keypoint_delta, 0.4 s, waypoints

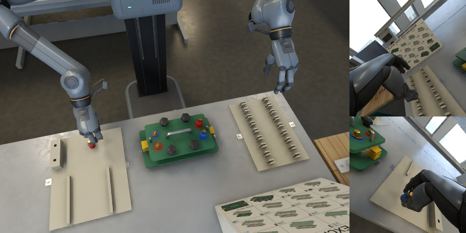R -279 747 371, 0 100 0, 21 0 -98, 16, tips 16 29 123, 25 61 124, 6 62 124, -13 41 58. L 342 563 482, 4 98 -17, -25 18 95, 67, tips 16 -5 124, 27 -88 125, 6 -88 125, -13 -40 67. Base. Camera 803, 1 86 52, 100 -2 0

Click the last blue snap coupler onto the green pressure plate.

R536430497502499487497500516t501510498i500495499m500496498r500501499 L500500500500500500500500500t500500500i500500500m500500500r500500500 B500500500
